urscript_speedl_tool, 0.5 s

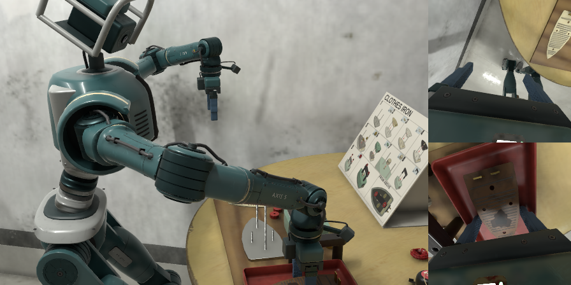R 168 662 884, -2 100 -1, 9 -1 -100, 84. L -22 458 1538, 0 100 1, 10 1 -99, 110. Base. Camera 1467, -1 35 94, 100 4 0

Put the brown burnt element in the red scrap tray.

speedl(in_tool([0.000, 0.001, -0.005, 0.00, 0.00, 0.00]), a=5) # right
rq_move(27) # right
speedl(in_tool([0.000, 0.000, 0.000, 0.00, 0.00, 0.00]), a=5) # left
rq_move(0) # left
set_base([0.000, 0.000, 0.000])
